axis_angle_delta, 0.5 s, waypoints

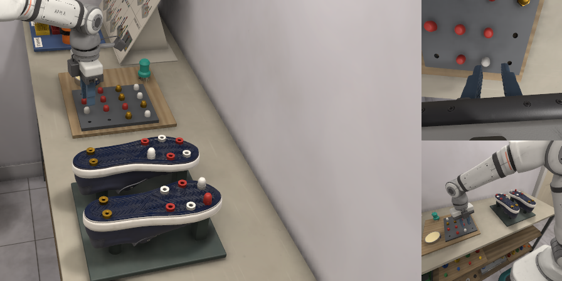R 429 370 856, 0 -1 -100, 21 -98 1, 28. Base. Camera 281 -868 1663, 30 74 -60, 95 -31 10

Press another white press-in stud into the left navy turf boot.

position: -0.3 1.0 -1.1; rotation: 0.99 -0.06 -0.14 0.3
